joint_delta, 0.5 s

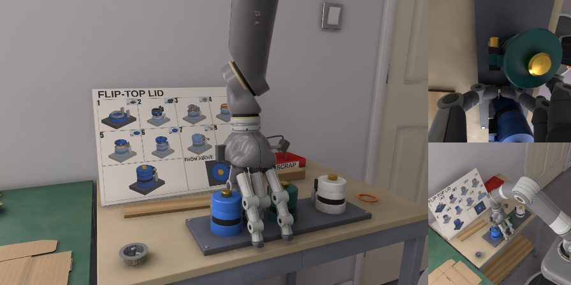R joints -21 40 -31 110 15 52 149, 545 -28 19, -10 2 -99, -98 16 10, 2, tips 0 -14 158, 30 94 176, 0 11 160, -30 95 177. Torso joints 659. Base. Camera 93 319 303, 84 -50 -22, -51 -86 0

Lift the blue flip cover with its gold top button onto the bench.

R500500500500500500500511t500494500i500500500m500506500r500500499 B500500500
